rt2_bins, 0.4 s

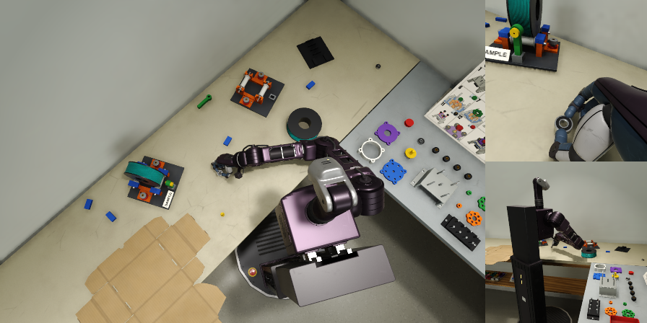R 332 226 28, -31 38 -87, 77 64 0, 9, tips 15 23 91, 15 53 92, 5 38 53, -9 35 47, -18 35 43. Base. Camera -25 211 1305, 29 -6 -96, -25 -97 -1

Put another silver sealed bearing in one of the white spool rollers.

0 169 85 146 93 89 130 255 128 129 128 128 129 128 128 128 128 128 128 128 128 128 128 128 128 128
